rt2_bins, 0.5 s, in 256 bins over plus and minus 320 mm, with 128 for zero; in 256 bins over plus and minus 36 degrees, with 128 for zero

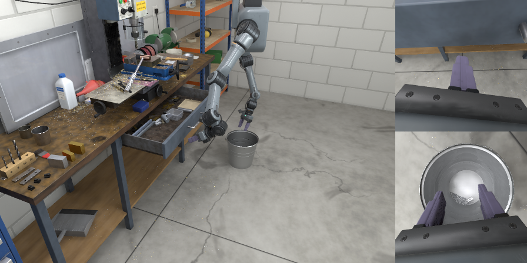R -27 -94 367, 31 21 -93, 57 -82 0, 61. L 377 612 695, 78 -28 -56, -47 -86 -22, 0. Base. Camera 313 2074 1639, 1 -86 -52, -100 -2 0

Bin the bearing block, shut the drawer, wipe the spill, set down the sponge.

0 142 119 164 139 114 133 79 141 123 129 128 128 128 255 128 128 128
